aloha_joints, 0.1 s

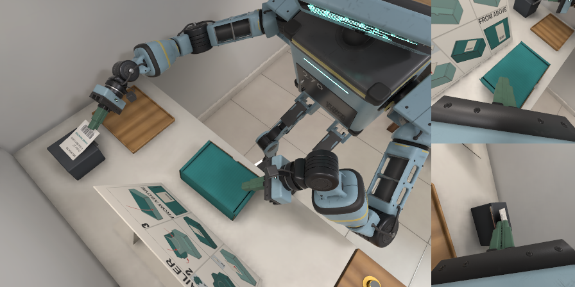R joints 90 41 -46 59 -85 30 -123, 798 -349 108, 85 42 -32, 33 6 94, 0. L joints 80 27 -32 118 -126 93 12, 550 102 148, 48 -47 -74, -70 -71 0, 0. Torso joints 347. Base. Camera 800 224 811, -34 -36 -87, -79 61 6
[1.391, 0.470, -0.555, 2.064, -2.195, 1.630, 0.210, 0.00, 1.572, 0.712, -0.803, 1.037, -1.488, 0.532, -2.146, 0.00, 0.347, 0.000, 0.000, 0.000]

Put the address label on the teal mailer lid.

[1.391, 0.470, -0.556, 2.063, -2.195, 1.630, 0.210, 0.00, 1.601, 0.741, -0.804, 1.086, -1.509, 0.537, -2.099, 0.00, 0.347, 0.000, 0.000, 0.000]
